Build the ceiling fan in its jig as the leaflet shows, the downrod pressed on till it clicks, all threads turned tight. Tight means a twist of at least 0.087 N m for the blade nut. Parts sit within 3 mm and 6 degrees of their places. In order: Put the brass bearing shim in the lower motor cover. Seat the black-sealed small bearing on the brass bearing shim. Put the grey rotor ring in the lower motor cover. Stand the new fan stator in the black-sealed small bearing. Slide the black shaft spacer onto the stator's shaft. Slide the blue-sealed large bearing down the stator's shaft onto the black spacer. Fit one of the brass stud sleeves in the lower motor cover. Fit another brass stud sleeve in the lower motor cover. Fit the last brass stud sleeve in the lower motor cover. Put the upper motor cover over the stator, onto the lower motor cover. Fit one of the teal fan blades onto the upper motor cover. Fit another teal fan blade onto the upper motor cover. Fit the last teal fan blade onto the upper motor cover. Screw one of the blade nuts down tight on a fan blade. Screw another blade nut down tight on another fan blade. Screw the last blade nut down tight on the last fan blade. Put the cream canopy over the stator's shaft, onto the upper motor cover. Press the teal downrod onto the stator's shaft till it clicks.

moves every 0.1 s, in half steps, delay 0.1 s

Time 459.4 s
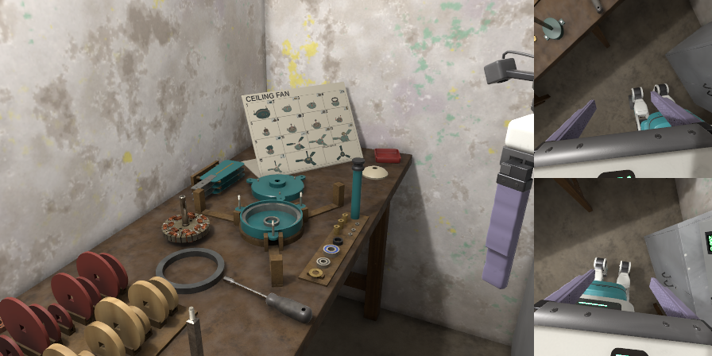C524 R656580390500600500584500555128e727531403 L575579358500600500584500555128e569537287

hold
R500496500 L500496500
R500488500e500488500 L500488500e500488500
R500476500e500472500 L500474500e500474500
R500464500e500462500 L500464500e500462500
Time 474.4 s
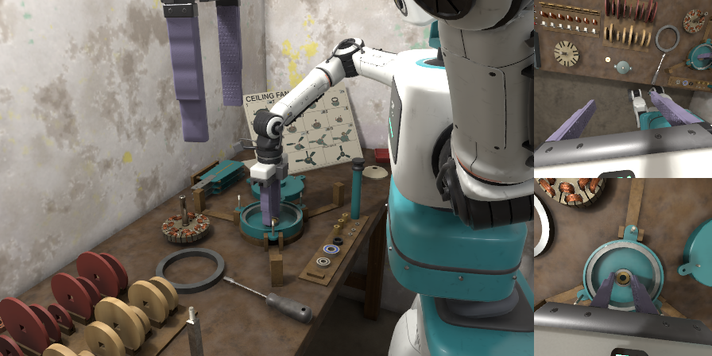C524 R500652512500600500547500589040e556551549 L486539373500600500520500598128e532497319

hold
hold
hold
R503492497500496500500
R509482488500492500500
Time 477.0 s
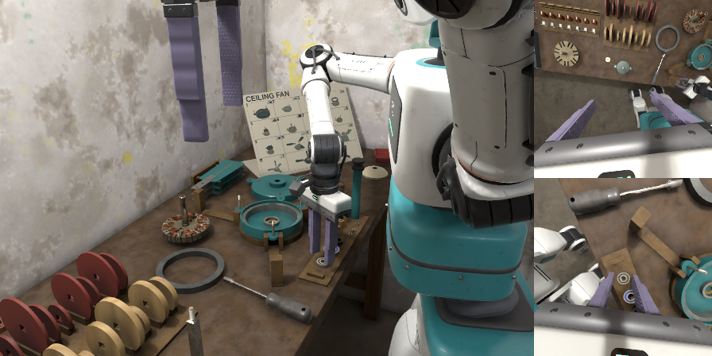C524 R529653466500600500447500585042e533554534 L486539374500600500520500598128e531497319

R500520502500500500500
hold
R500502500
hold
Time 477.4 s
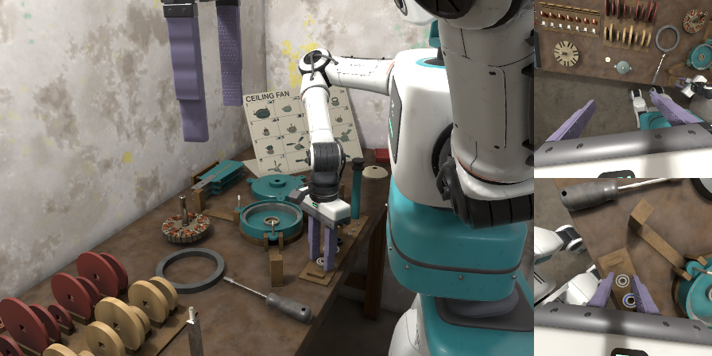C524 R529656467500600500447500585042e533556534 L486539373500600500520500598128e531497319

R500500500500500500478
hold
hold
hold
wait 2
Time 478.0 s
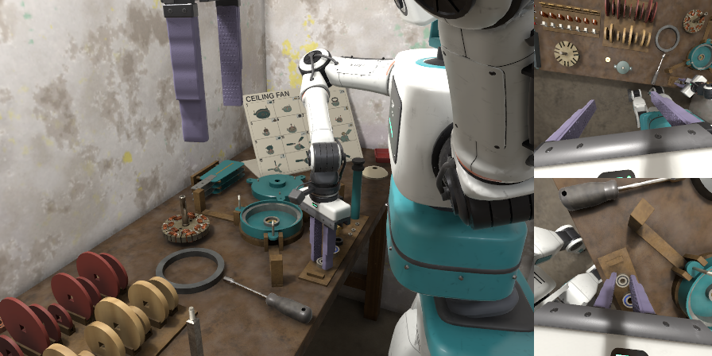C524 R529656467500600500447500585031e533556534 L486539373500600500520500598128e532497319

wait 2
R500488500
R500474500
R498456502e505464503
R494442509500504500500
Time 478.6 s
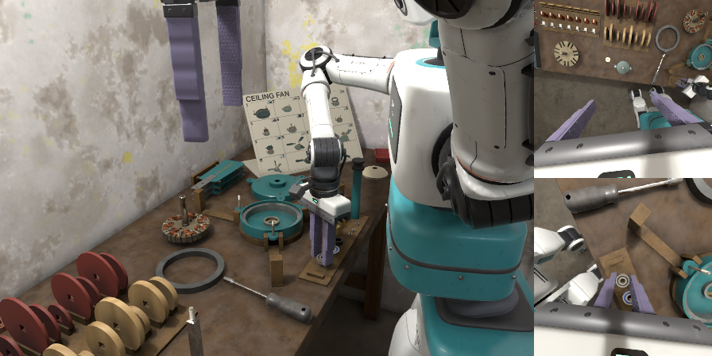C524 R529650467499600500447500585031e534551535 L486539374500600500520500598128e531497319

R482444527500510500500
R469460548500516498500
R452480571500522498500
R440494587500528500500
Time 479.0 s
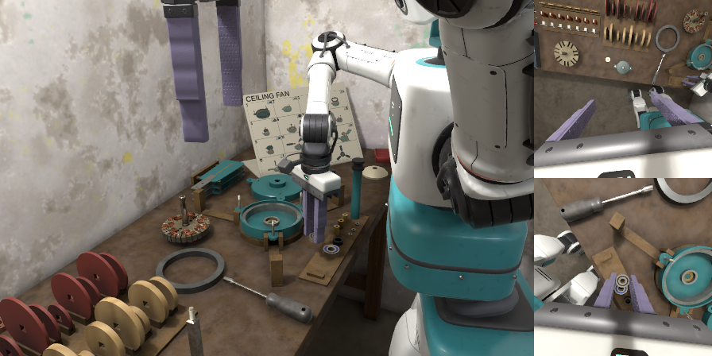C524 R522641477500600500458500591031e545545543 L486539373500600500520500598128e531497319

R436500594502532500500
R438500595502532500500
R437502592502530502500
R437504591502530502500
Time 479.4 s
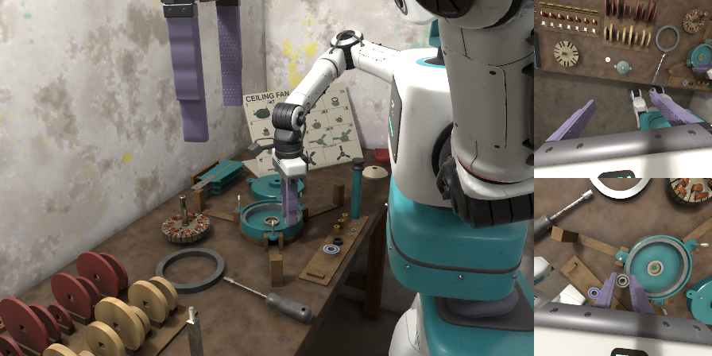C524 R508641498500600500481500598031e556546549 L486539373500600500520500598128e531497319

R448512577502526500500e507502504
R461520557502518500500e498502500
R476522534502510502500
R491520514
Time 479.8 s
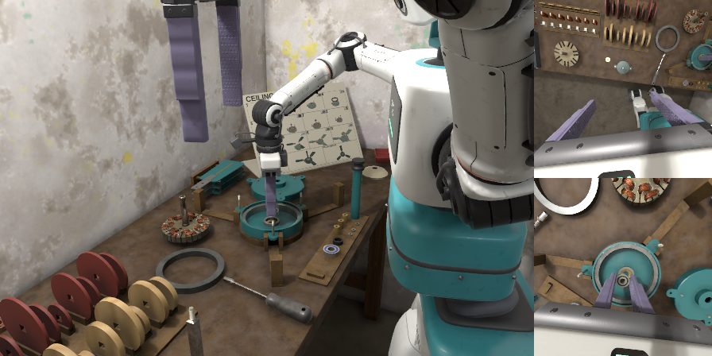C524 R499645511500600500495500600031e556548549 L486539373500600500520500598128e532497319

R497510503500502500500
R500502500
hold
hold
R500504500
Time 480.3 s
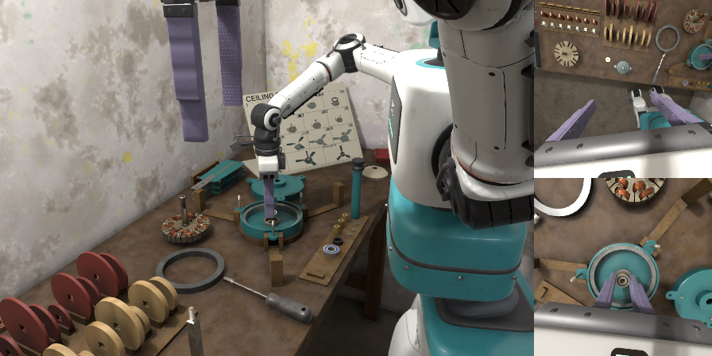C524 R499647512500600500496500600031e556548549 L486539374500600500520500598128e532497319

R500508500
R500516500
R500522500
R500520500
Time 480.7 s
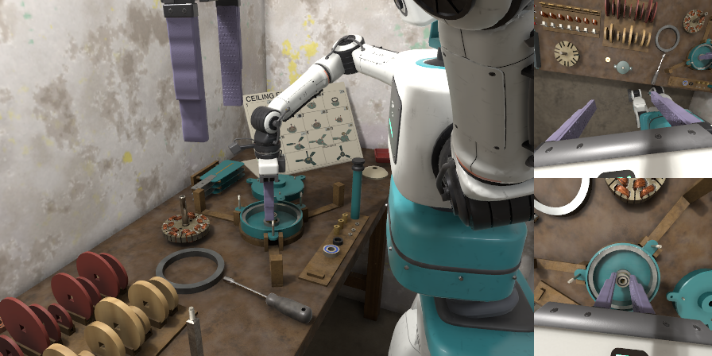C524 R499650512500600500496500600031e555550549 L486539373500600500520500598128e532497319

R500514502
R500512502
hold
hold
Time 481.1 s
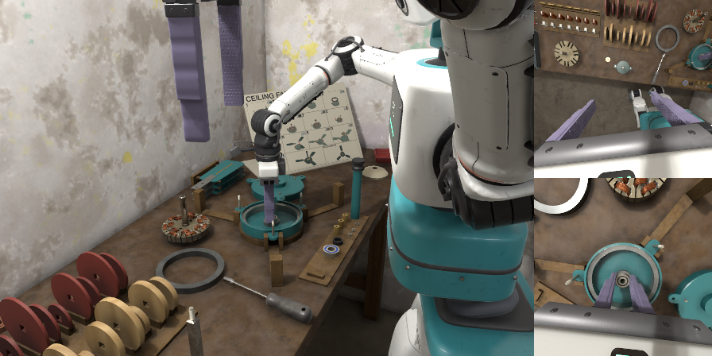C524 R499651512500600500496500600031e555550549 L486539373500600500520500598128e531497319

hold
R500510502
R498510502
hold
R496510501
R496510499
R498510498
hold
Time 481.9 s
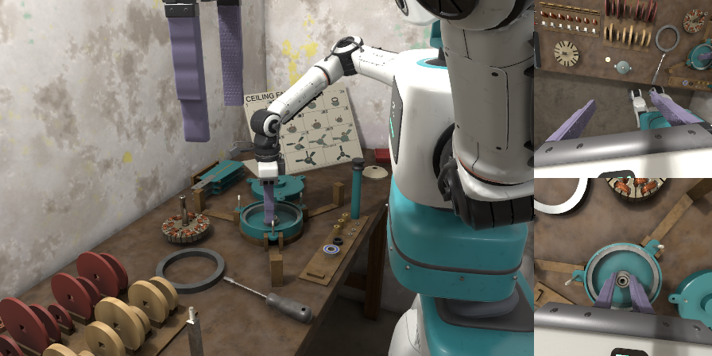C524 R499651512501600500496500600031e555550549 L486539373500600500520500598128e531497319

R500510498
R502510498
R502510500
R502510502
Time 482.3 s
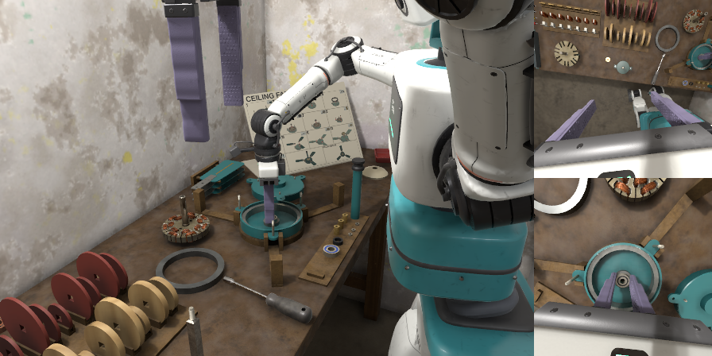C524 R499651512500600500496500600031e555550549 L486539373500600500520500598128e532497319

hold
R499510504
R497510503
R498510502
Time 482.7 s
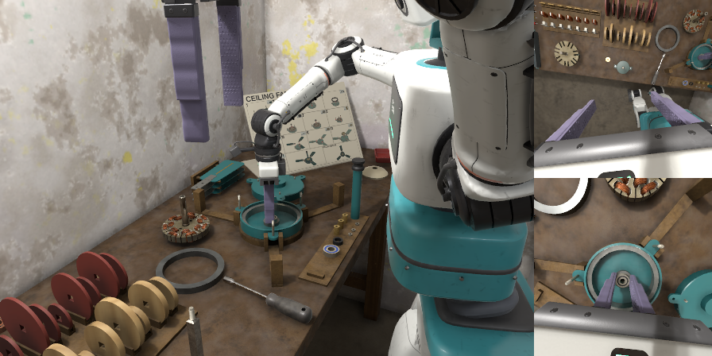C524 R499651512500600499496501600031e555550549 L486539373500600500520500598128e532497319

R500510500
hold
hold
hold
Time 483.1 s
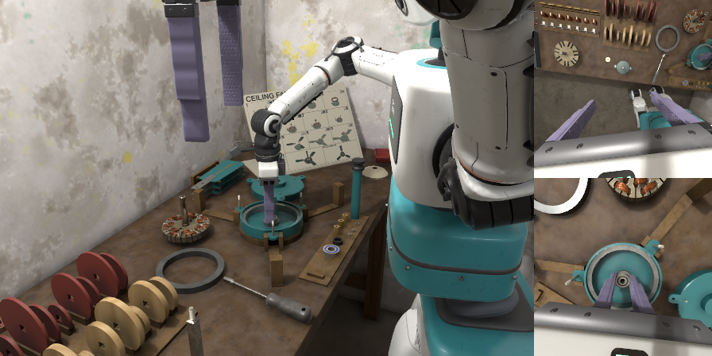C524 R499651512500600500496500600031e555550549 L486539373500600500520500598128e531497319

R500506500
R500502502
R500498502
R500494502
hold
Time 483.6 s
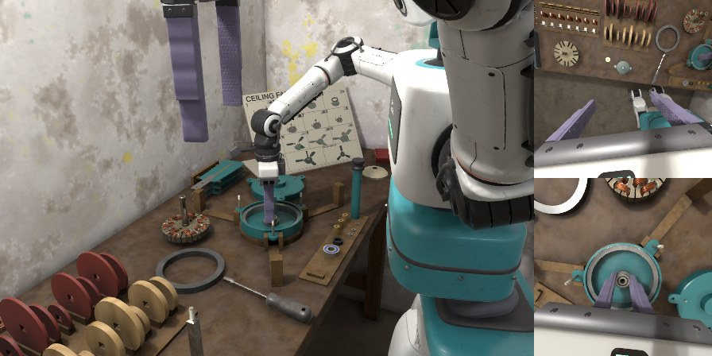C524 R499650512500600500496500600031e555550549 L486539373500600500520500598128e531497319

R500496500
hold
hold
R500502500
R500504500
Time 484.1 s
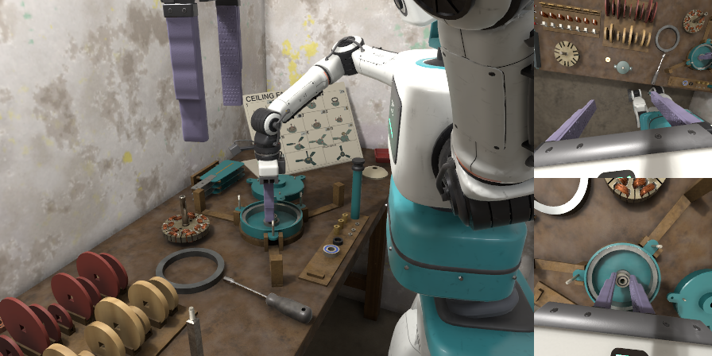C524 R499650512500600500496500600031e556550549 L486539374500600500520500598128e532497319

R500506500
R500510500
R500510500
R500506498
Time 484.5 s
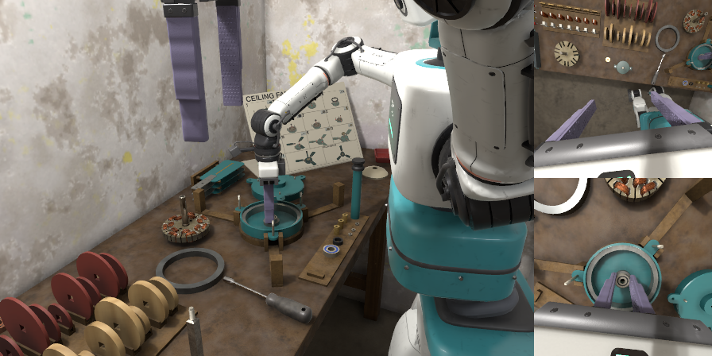C524 R499651512500600500496500600031e555551549 L486539374500600500520500598128e532497319

R500504498
hold
hold
R500502500500500500511
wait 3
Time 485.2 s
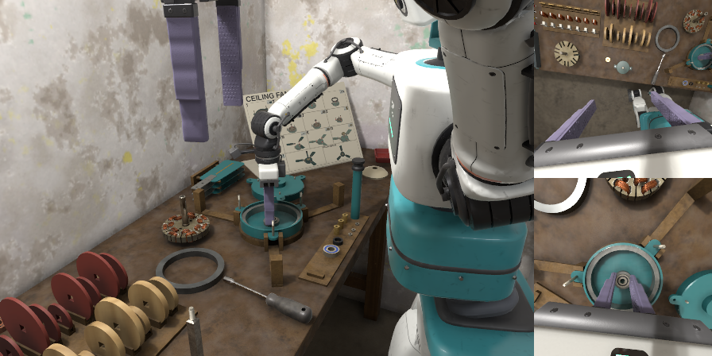C524 R499652512500600500496500600031e555551549 L486539373500600500520500598128e532497319

hold
hold
hold
hold
R500488500
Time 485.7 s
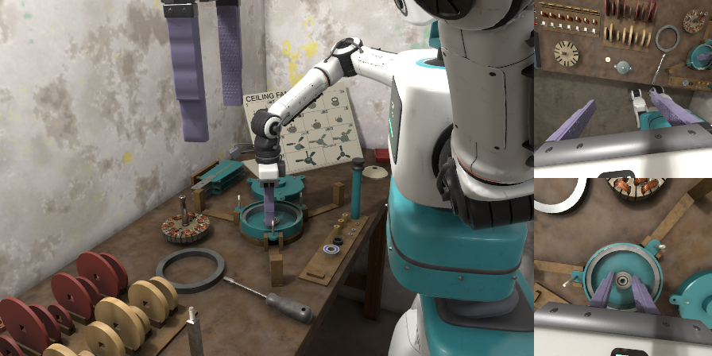C524 R499652512500600500496500600042e555551549 L486539373500600500520500598128e532497319

R498474500
R488458489500502500500e497480497
R477452476500504500540e478474487
R453464455500508500540
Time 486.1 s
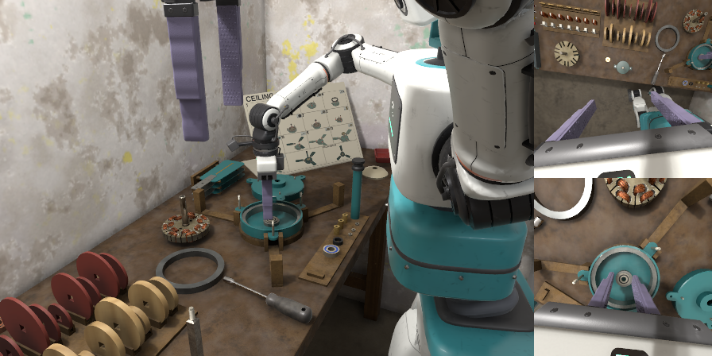C524 R496644509500600500498500600042e554547548 L486539374500600500520500598128e532497319

R433482434500510500540
R420496419500512500540
R414502416500514500529
R412504415500514500500
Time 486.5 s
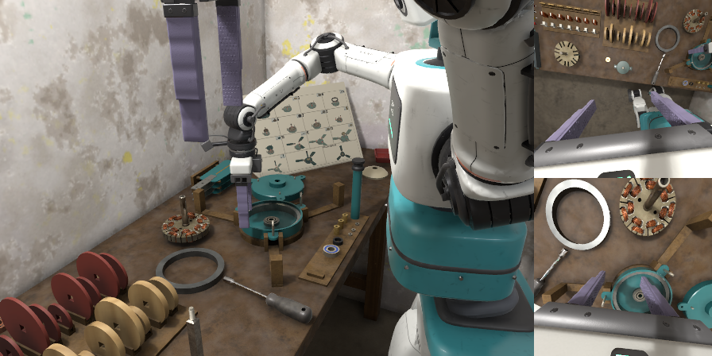C524 R479642493500600500507500600092e535547535 L486539373500600500520500598128e532497319

R413504413500514502500e419508411
R411504413500514502500
R414506417500512502500
R426514428500510502500
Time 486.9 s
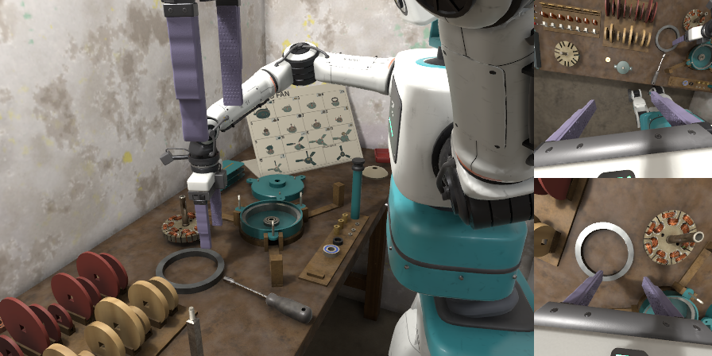C524 R460643473501600500517500598092e518551513 L486539373500600500520500598128e532497319

R439522443500510502500
R462524467
R484522488
R494512499
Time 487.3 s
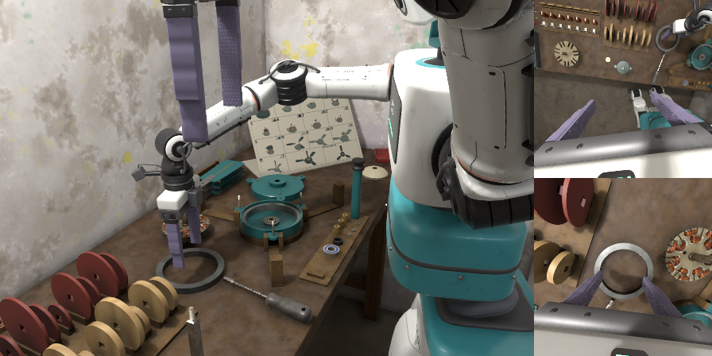C524 R451647465501600500522500598092e513557500 L486539373500600500520500598128e532497319

R498504502
hold
hold
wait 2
R502510500500502500500
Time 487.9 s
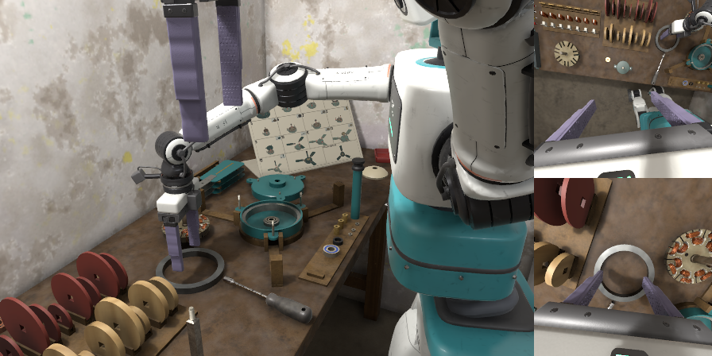C524 R451648465500600500522500598092e513557500 L486539374500600500520500598128e531497319

R505520503
R505534503
R503542503
R504538501
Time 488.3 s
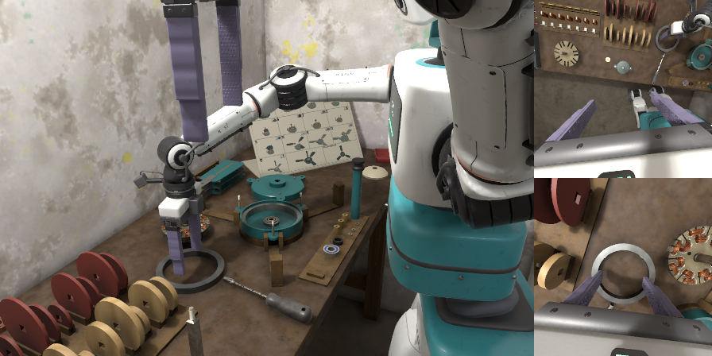C524 R452654465500600500523500597092e513561500 L486539374500600500520500598128e531497319

R500526500500500500536
R500516500
hold
R500502500
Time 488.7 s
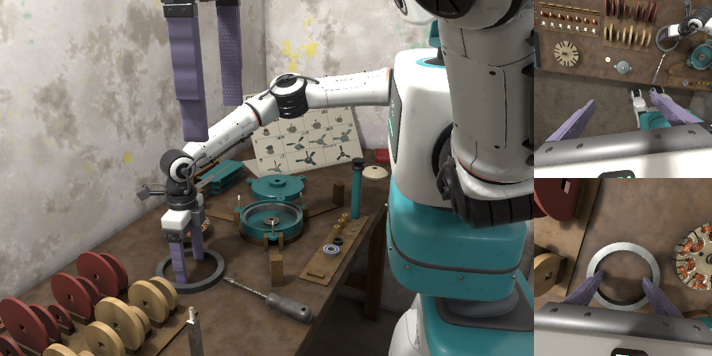C524 R452659466500600500523500597092e513563499 L486539373500600500520500598128e531497319

hold
hold
hold
hold
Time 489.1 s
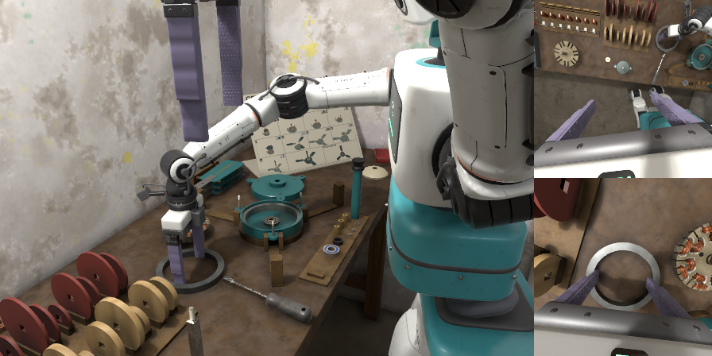C524 R452659466500600500523500597111e513563499 L486539374500600500520500598128e531497319

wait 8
R500488500
R500470500
R498438502
R503414505
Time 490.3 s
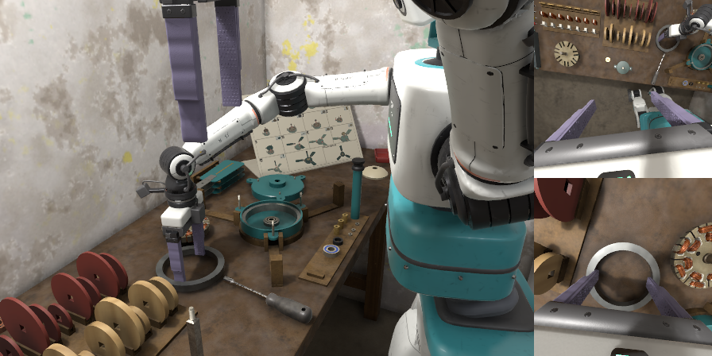C524 R452653466501600500523500597111e513560501 L486539374500600500520500598128e531497319

R519414516
R536426532
R554442553e538444576
R565454566500500500500
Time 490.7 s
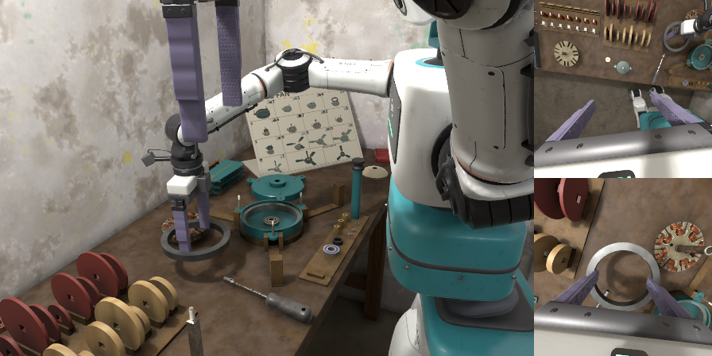C524 R459637473500600500522500597111e518548514 L486539374500600500520500598128e531497319

R574462572
R576464572
R578474573
R578486575
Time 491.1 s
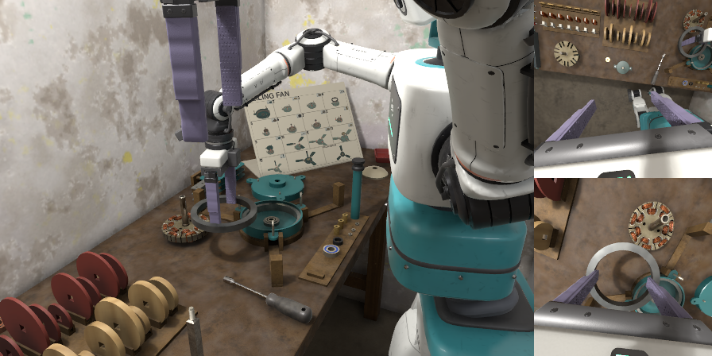C524 R476630489499600500522500597111e533541533 L486539374500600500520500598128e531497319

R580498575
R578504575
R574512572e583506551
R566522564e571512538
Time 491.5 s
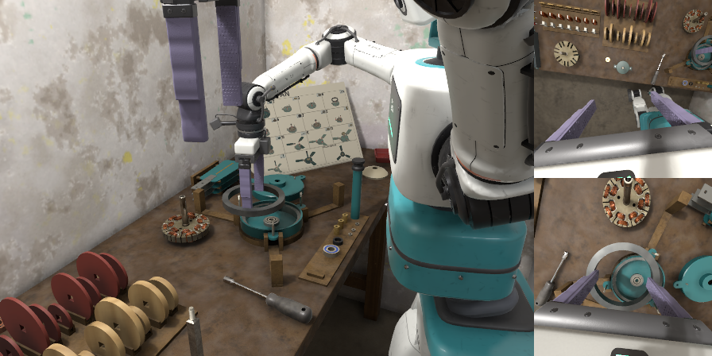C524 R493632505499600500522500597111e552542547 L486539374500600500520500598128e531497319

R546540543e548518525
R525554524e516522510
R512548511e500516502
R503530503
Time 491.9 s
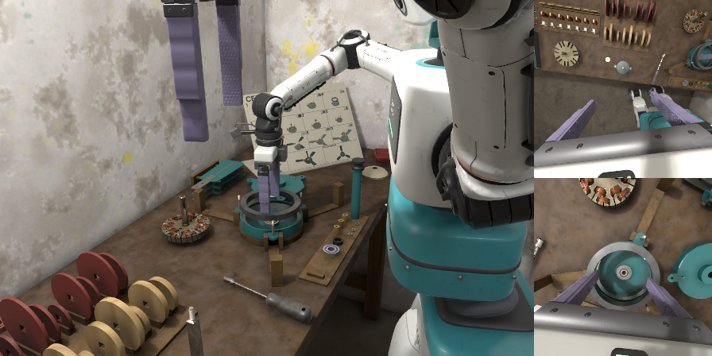C524 R500644512500600500523500597111e558547550 L486539374500600500520500598128e531497319

R500512500
hold
hold
R500494498
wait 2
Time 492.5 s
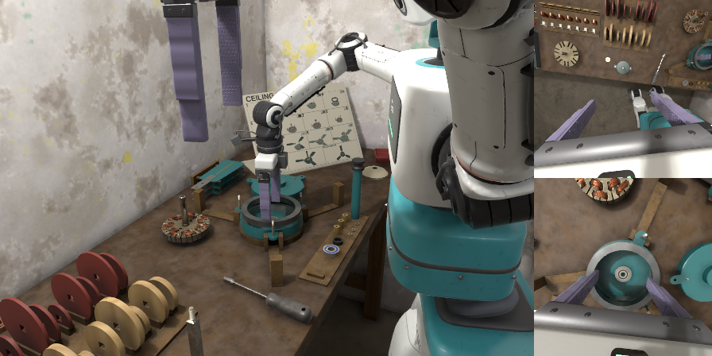C524 R500645512500600500523500597111e558548550 L486539374500600500520500598128e532497319

hold
R500502500
R500508500
R500512500
R500512500
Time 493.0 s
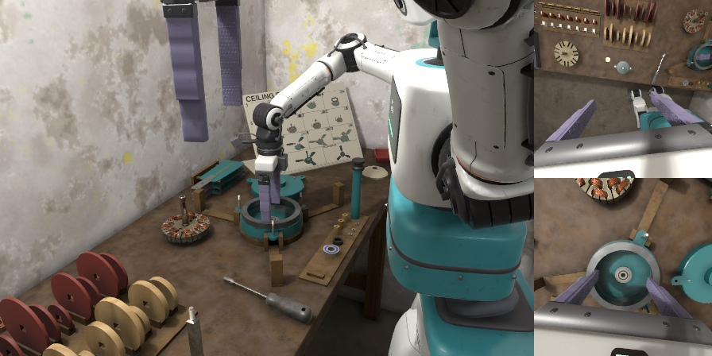C524 R500647512500600500522500597111e557548550 L486539374500600500520500598128e532497319

hold
R500498500
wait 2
R500496500500500500490
R500496500500500500490
R500496500500500500490
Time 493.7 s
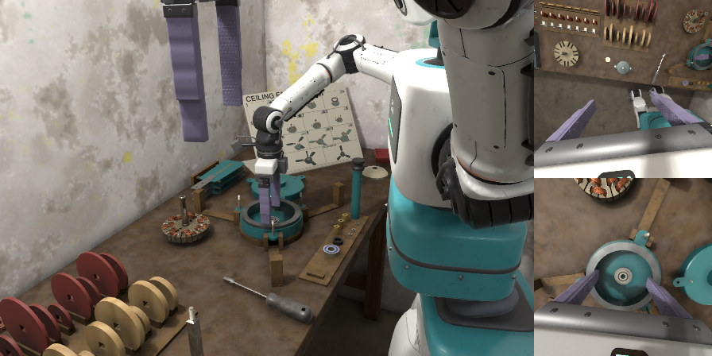C524 R500649512500600500523500597111e557549549 L486539374500600500520500598128e532497319

hold
R500496498500500500490
hold
R502502500
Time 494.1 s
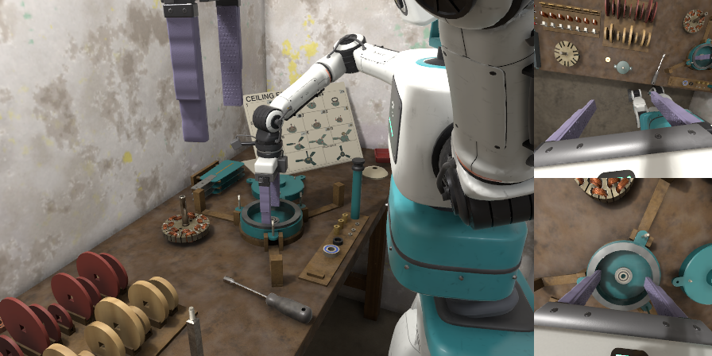C524 R500648512500600500523500597095e557549549 L486539373500600500520500598128e532497319

hold
hold
R500500500
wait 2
R498488500
R494470499
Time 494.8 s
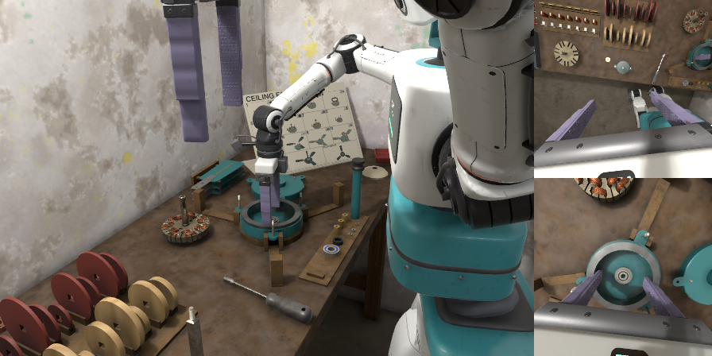C524 R500647512500600500523500597095e557548550 L486539374500600500520500598128e531497319

R474450498502504502500
R449436497501508504460
R422430493503510507460
R402432489503512507460e442468465
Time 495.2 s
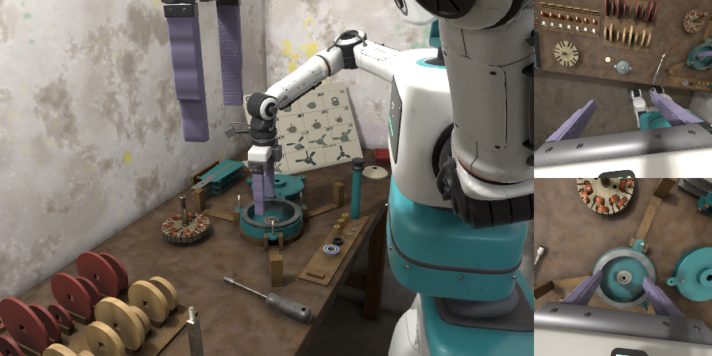C524 R492636511498600501527500596095e553544547 L486539374500600500520500598128e531497319

R392438488503514507500e432470454
R386448489502516509500e433480450
R381464490504516511460e427490441
R379478490504516511479
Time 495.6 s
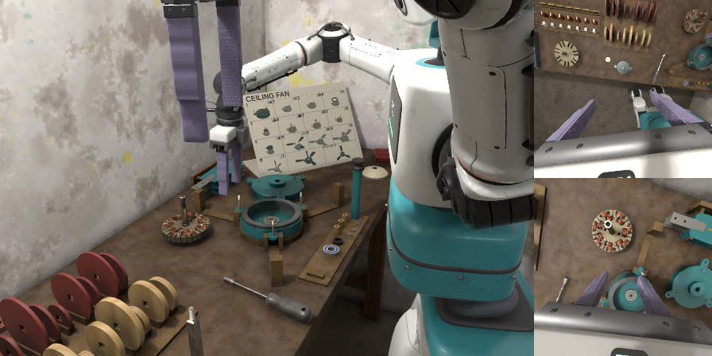C524 R467623509493600503537500593055e537539535 L486539373500600500520500598128e532497319

R392496490504514509500
R411510495505510507500
R443520500503506507500
R473522502503504505500
